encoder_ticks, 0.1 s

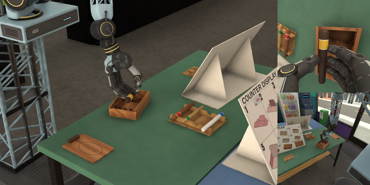R joints -18 42 -25 129 -63 -25 -128, 653 -5 90, 38 10 -92, -89 -24 -39, 15, tips 0 -22 176, 30 16 178, 0 17 178, -30 17 178. Torso joints 605. Base. Camera 1597 -1250 893, -52 72 -46, 82 57 -4
1841,2529,1760,3511,1334,1768,595,15,0,-22,176,30,16,178,0,17,178,-30,17,178,605,0,0,2048

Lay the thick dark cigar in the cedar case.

1840,2544,1759,3509,1348,1750,582,0,0,-5,169,30,7,175,0,7,175,-30,9,175,605,0,0,2048
